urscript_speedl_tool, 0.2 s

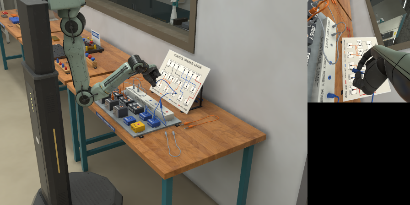R 23 898 2076, 52 85 8, 9 -15 98, 0, tips 23 42 129, 27 66 132, 8 54 75, -13 51 68. Base. Camera 1078, 0 44 90, 100 -1 0

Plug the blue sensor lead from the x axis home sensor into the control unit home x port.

speedl(in_tool([0.024, 0.037, -0.002, -0.27, -0.28, -0.58]), a=5)
rq_move(255)
set_thumb([0.000, 0.000, 0.000])
set_index([-0.002, 0.005, 0.001])
set_middle([0.000, 0.000, 0.000])
set_ring([0.000, 0.000, 0.000])
set_base([0.000, 0.000, 0.00])
